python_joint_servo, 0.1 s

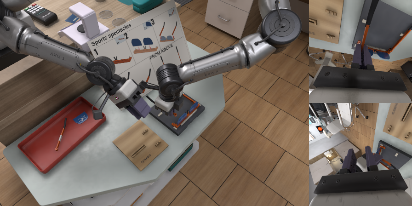R joints 33 72 -75 128 16 -25 -45, 393 -244 207, 57 51 -64, -49 -41 -77, 25. L joints 62 -6 -107 82 66 -76 -46, 343 -139 104, -5 3 -100, -61 79 5, 3. Torso joints 506. Base. Camera 801 -312 807, -58 15 -80, 28 96 -2
right.servo_j([0.570, 1.257, -1.305, 2.230, 0.288, -0.444, -0.784])
right.gripper.move(0.025)
left.servo_j([1.077, -0.106, -1.876, 1.440, 1.147, -1.318, -0.806])
left.gripper.move(0.003)
torso.move(0.506)
base.move(0.000, 0.000, 0.000)

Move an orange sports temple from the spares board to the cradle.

right.gripper.move(0.026)
left.servo_j([1.071, -0.092, -1.908, 1.471, 1.092, -1.260, -0.876])
left.gripper.move(0.000)
